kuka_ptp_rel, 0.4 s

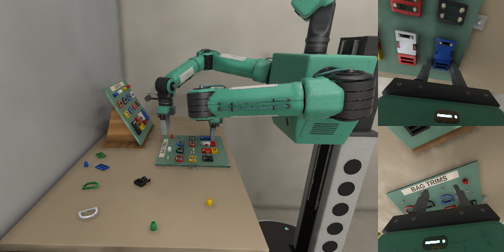R joints 100 34 -111 97 -83 74 -110, 603 -162 82, 0 1 -100, -17 -99 -1, 60. L joints 81 -15 -99 89 81 -83 106, 374 -233 23, 1 1 -100, 0 -100 -1, 45. Torso joints 580. Base. Camera 493 850 453, 0 -95 -33, -100 -1 2

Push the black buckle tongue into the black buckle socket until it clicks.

R: PTP_REL {A1 -0.35, A2 -12.46, A3 -0.20, A4 -8.14, A5 2.93, A6 -0.91, A7 35.78}
L: PTP_REL {A1 3.52, A2 4.33, A3 2.61, A4 6.33, A5 2.74, A6 -1.89, A7 1.35}
SET_base({forward -0.3, left 0.0, turn_left -0.02})
